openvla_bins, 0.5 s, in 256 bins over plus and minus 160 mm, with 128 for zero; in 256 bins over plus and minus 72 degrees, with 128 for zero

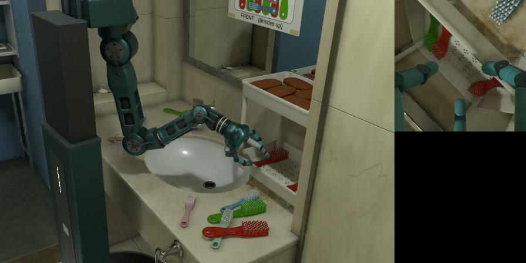R 213 79 1468, 72 59 37, -44 -3 90, 71, tips 0 -44 152, 38 22 152, -38 22 152. Base. Camera 855, 3 -90 -43

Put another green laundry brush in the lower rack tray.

80 132 145 130 135 156 122 128 128 128 128 128 128 128 128 128 128 128 128
